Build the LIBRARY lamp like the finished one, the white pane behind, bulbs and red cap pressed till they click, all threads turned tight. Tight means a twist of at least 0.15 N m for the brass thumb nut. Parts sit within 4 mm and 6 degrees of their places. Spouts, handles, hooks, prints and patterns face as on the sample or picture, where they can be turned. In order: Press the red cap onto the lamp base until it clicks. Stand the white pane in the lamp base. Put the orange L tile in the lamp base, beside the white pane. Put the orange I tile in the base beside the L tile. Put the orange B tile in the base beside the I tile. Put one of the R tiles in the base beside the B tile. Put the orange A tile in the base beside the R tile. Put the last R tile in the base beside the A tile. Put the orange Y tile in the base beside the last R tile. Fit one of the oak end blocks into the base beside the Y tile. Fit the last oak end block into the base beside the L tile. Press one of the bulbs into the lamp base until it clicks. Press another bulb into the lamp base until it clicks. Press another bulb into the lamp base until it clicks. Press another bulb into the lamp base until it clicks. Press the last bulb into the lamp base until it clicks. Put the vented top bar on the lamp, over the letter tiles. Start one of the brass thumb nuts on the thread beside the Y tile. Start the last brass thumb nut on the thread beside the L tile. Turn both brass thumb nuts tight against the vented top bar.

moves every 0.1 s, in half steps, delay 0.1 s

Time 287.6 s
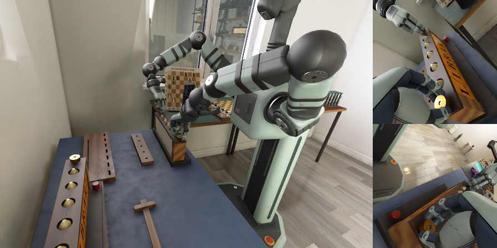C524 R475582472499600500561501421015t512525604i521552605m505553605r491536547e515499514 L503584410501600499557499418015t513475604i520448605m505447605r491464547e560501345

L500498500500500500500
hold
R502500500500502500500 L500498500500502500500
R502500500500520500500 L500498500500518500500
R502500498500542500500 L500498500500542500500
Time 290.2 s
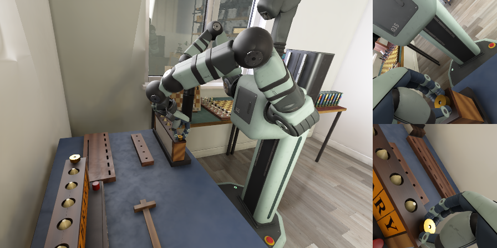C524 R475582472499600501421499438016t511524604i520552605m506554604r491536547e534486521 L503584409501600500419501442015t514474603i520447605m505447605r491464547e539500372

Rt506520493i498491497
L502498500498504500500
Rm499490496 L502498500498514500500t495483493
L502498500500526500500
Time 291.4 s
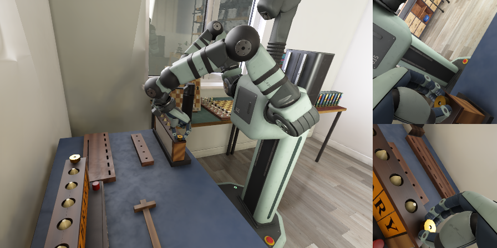C524 R475582472499600501421499439015t513526604i520552605m504553605r491536547e535486520 L503584409501600500402501483014t515474604i520448605m505447605r491464547e537499389

L502498502500528500500t491484494i499509497
L502498502500532500500
L502498502500532500500
L502498502500520500500
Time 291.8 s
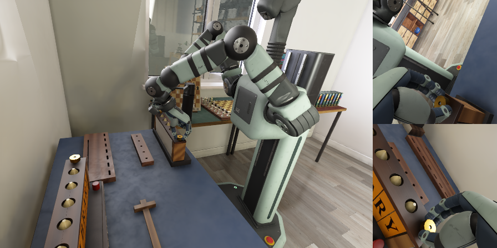C524 R475582472499600501421499439014t514526604i520552605m504553605r491536547e535486520 L503584409502600499400502500014t515474604i520448605m505447605r491464547e537498394

L502498502500508500500
Rt502518494
hold
Rt501514496i499494498m500493497 Lt494488496i499506498m500506498
R500500502500498500500t501505499i500498499m500497499 L502498502500500500500t497496498i500502499m500502499
Rt501500500i500501500m500501500 L502500502500498500500t500501500i500499500m500499500
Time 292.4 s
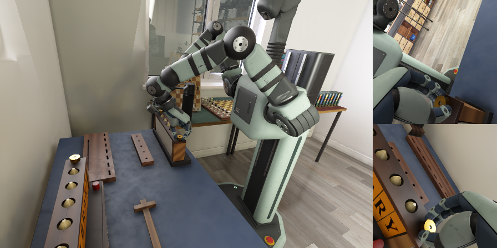C524 R475582472499600501421499439015t513525604i520552605m504553605r491536547e535486520 L503584409502600499400502506014t515474604i520448605m505447605r491464547e538498398

R500500502500498500500t501500500 L502500500
R500500500500494500500t500500499i500501500m500501500 L502498500500494502500t499501500m500499500
R502498500500480500500t500500499m500501500 L502498498500478500500i500499500m500499500
R502498500500462500500t500498500i500503500m500503500 L502500498500458500500t498503500i500497500m500497500
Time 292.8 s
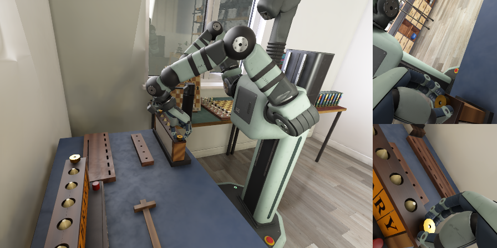C524 R474582473498600501422499437019t514523604i520554605m504555605r491536547e534486521 L503584409501600499400501504018t516476604i520446605m505445605r491464547e538498397

R502500498500438500500t499494500i499506500m500505500r500499502 L502500498500432500500t498506500i500493500m500494500r500501502
R502500498500418500500t499493500i499506500r500499504 L502500498500410500500t498506500r500501504
R502498498500410500500t499496500m501503500r500499504 L502498498502400500500t498504500r500501504e520508390
R502498498500408500500r500499505 L504500499502396500500i500499500r500501505
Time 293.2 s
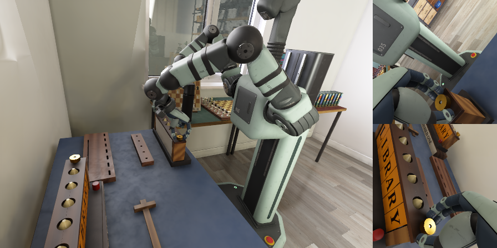C524 R474583473499600500456500410028t513519604i520559605m504559605r491535549e531491526 L503584409501600499409501458028t514481604i520440605m505440605r491465549e538499380

R504498501500406500500t500500501r500499504 L504498501500396500500r500501504
R504498501500406500500r500499504 L502498500500396500500
R502498500500406500500 L502498500500396500500r500500502
R502498500500410500500 L502498500500398500500e557498437
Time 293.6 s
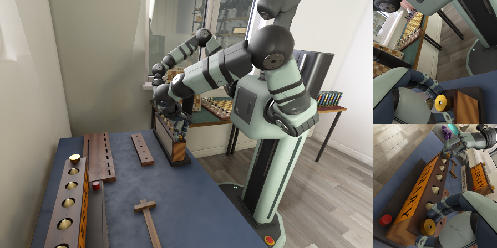C524 R474582473499600500523501403031t513517604i519561605m505561605r491534554e521496521 L503584410501600499465500406031t513483604i520439605m505439605r491466554e547499359

R504498501500426500500 L502498500500398500500
R504498501500448500500 L502498500500396502500e544492469
R504500501500472500500 L502498500500396502500
R502500500 L500498502500398500500
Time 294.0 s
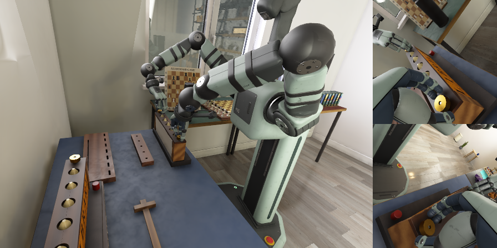C524 R475582472499600500568501427031t513517605i519561605m505561605r491534555e513500512 L503584410501600499530499405031t513483604i520439605m505439605r491466556e559498349

L498498502500396500500
L498498502500396500500e488458575
L500498502500400502500e473470585
L500500500500404502500e461478596
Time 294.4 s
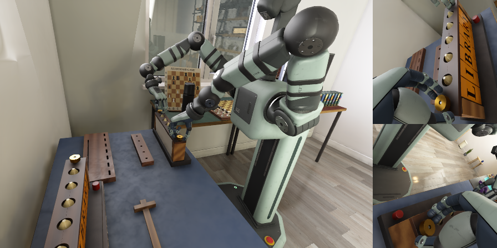C524 R475582472499600500574501433031t513517605i519561605m505561605r491534555e513500511 L503584409502600499592498462031t513483604i520439605m505439605r491466556e561490359

L500500500500402500500e463480616
L500498500502398500500
L502498500500394502500
L502498500500396502500
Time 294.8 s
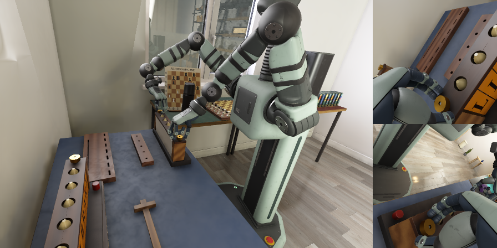C524 R474582472499600500574501432031t513517605i519561605m505561605r491534555e513501511 L503584409502600499594499533031t513483604i520439605m505439605r491466556e554485383

L500498500500414502500
L500500498502434500500
L502500496502462500500
L504500499500486500500
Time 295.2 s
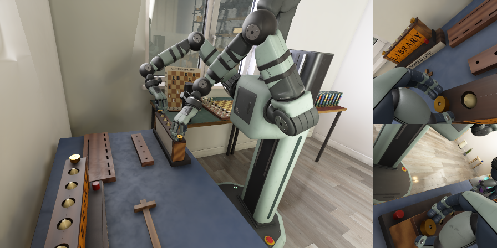C524 R474582473499600500574501432031t513517605i519561605m505561605r491534555e513501511 L502584409501600499555500583031t513483604i520439605m505439605r491466556e550488400

hold
hold
Rt500502500m500499500 L500498498500502500500i500501500m500501500
R502498500500502500500t500505500i500496500m500496500 Lt500496500i500505500m500504500
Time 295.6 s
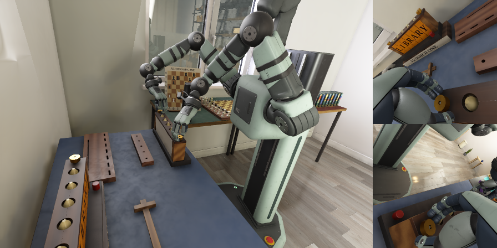C524 R475582472499600500574501432031t513517605i519561605m505561605r491534555e513501511 L503584409501600499550501587031t513483604i520439605m505439605r491466556e549488402

Rt500506500i500493500m500492500 L500498498500502500500t500493500i500508500m500508500
R502498498500504500500t500505500i500490500m500495500 L502500498500504500500t500490500i500505500m500505500
Rt500505500i500496500m500495500 Lt500497500i500505500m500505500
R502498498500506502500t500502500i500496500m500501500 L502498498500506500500t500501500i500501500m500501500
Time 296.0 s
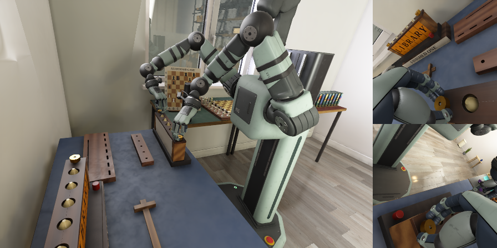C524 R475582473499600500573500431020t513523605i520555605m505555605r491534555e513500511 L502584409502600498551501586019t513477604i520445605m505445605r491466556e549488401

R502500500500520502500t500509497i500497499m500495498r500500499 L502498498500520500500t500493498i499504499m500505498r500500499e498498482
R502498498500536500500t501518493i499492497m499491496r500500498 L502500500500534500500t501482494i498508497m500508496r500500497
R502498498502544500500t502524490i498489495m499487494r500500497 L502500500502544500500t502476491i498511496m500511495
R502498498500546500500t502516495i499493498m499491497 L502498500502546502500t501481493i499509497m500509496
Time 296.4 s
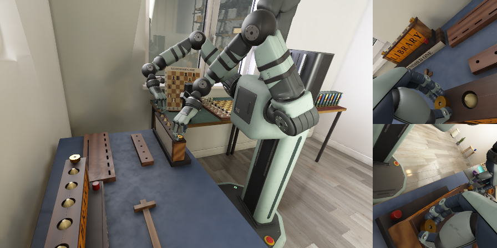C524 R475582473499600500562501421016t513525604i520553605m505554605r491534554e515499514 L502584409502600498563500578015t514475604i519448605m505446605r491466554e550487398

R500498498500530500500t503514495i499494498r500500498 L502498498500530502500t499484495m500509497r500500498
Rt504517494i499494498m500490496r500500498 L502498500500512500500t498482494i499510497m500509497r500500498
R500498498t506520493i498493498m500488495r500500498 Lt497480492i499512496m500510496r500500498
Rt506522492i498491497m499487494r500500498 Lt496478491r500500498
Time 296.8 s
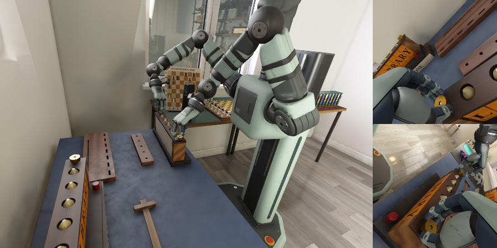C524 R475583473499600500543501410015t511526604i520551604m505554605r491534552e518498518 L503584409501600498578500562014t517474604i520448605m505447605r491466552e552486393

R500498498500504502500m499487494r500501498 L502500500500504500500r500499498
R500498498500522500500t506522491r500501498 L500500500500522500500r500499498
R500498498500540500500r500501498 L500498500500540500500
R500498498500548500500 L502498500502550500500t495479491r500499498
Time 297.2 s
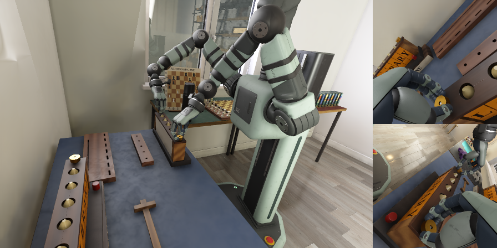C524 R475583473499600500537500407014t511526604i520551605m505554605r491535549e519497519 L503584409501600498583500556013t517474604i521448605m505448605r491465549e552485391

R500496498500548502500 L502498500502550500500
R498498498502532502500t507522491r500501499 L502498500502532500500t492480492m500511495
hold
R498498500500502500500 L500498502500502500500t490480492
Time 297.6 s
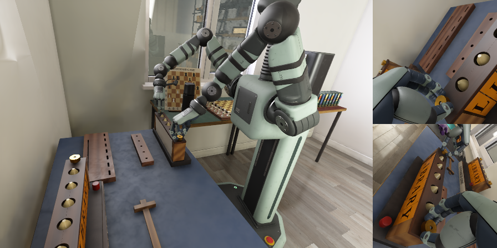C524 R475583473499600501507501400014t510526604i520551604m506554605r491535548e524495523 L503584409501600499596499529012t520473603i521449605m504448605r491464547e554485381

Rt509522491
Lt489480491
R498498500500504502500
R498498498500518502500t509521492i499493497e509500511 Lt488480491r500499500
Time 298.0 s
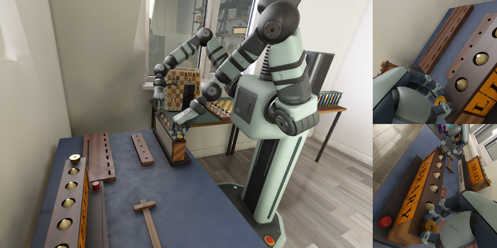C524 R475583473499600500507500400014t511526604i520551604m506554605r491536547e524495523 L503584409501600498596499528012t519473603i521449605m504448605r491464547e554485381

R498498498500536500500
R498496498500560500500t508520493m499488495
R498498500500574500500 Lt487480491i498509496
R498498500500568502500
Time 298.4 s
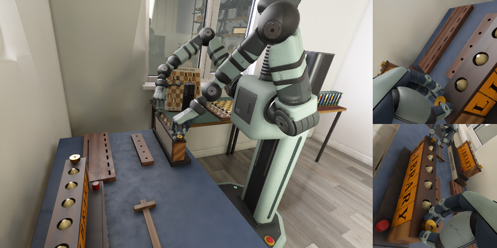C524 R475583473499600500481500402014t512526604i520550604m506554605r491536547e528493526 L503584409501600498596499528012t518473604i521450605m503448605r491463547e554485381

R496498501502552500500t509519493i498495499
R496498501502530500500m498486494
Rt511519493
Ri498495498m499487494
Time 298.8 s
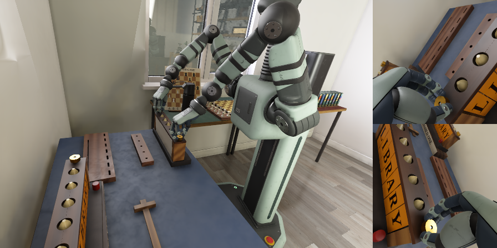C524 R475583472499600501447500415014t510526604i520550604m506555605r491536547e532490525 L503584409501600499596499528012t518473604i521450604m503448605r491463547e554485382

hold
Rt509515495i498496498m500490496
R498498502500500502500t503505499i499499500m500497499
R498498502500498500500t500499500i500500501m499500500
R498498502500498500500i500501500m499500500
R498498500502494500500t501499500m499500500
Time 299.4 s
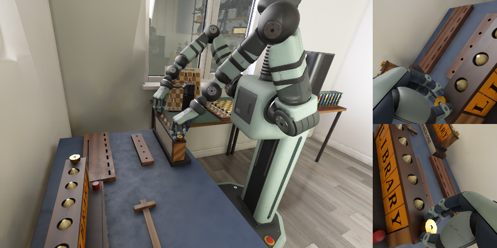C524 R475582472499600500447500415016t509525604i521551605m505556606r491536547e532490526 L503584409501600498596499529012t518473604i521450604m503448605r491463547e554485382

R498498502502482502500i500501500m500501500
R498498502500464502500t501497500i500503500m500503500
R500500500500438500500t501493500i500508500m501506500r500499502
R500500500500416500500t502494500i499510500m501504500r500498505
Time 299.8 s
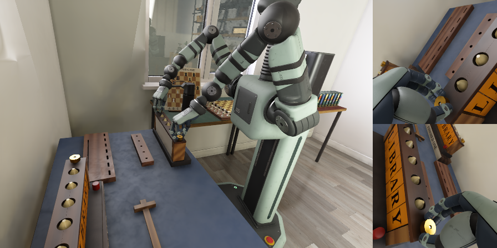C524 R475582473498600500459500409020t510523604i521553605m505557606r491536547e531491526 L503584409501600498596499529012t518473604i521450604m503448605r491463547e554485382

R500498500500406500500i499507500r500498505
R502498500500406500500t501499500i499502500r500499505 Li498507498m502512494
R502500500502406500500r500500504
R502500498500410500500 Lm501511495
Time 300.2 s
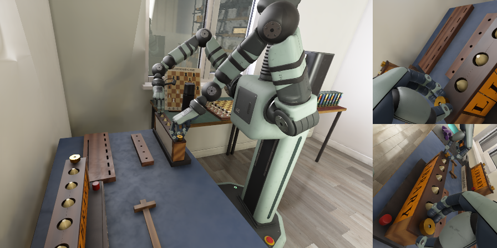C524 R474582473499600500515500401032t512517604i520562605m506561606r491534552e521496521 L503584409501600498596499529012t517473604i521450604m503448605r491463547e554485382

R504498499500426500500
R504498499500446500500t501500500
R504498499500470500500 Li499502499
R502498498
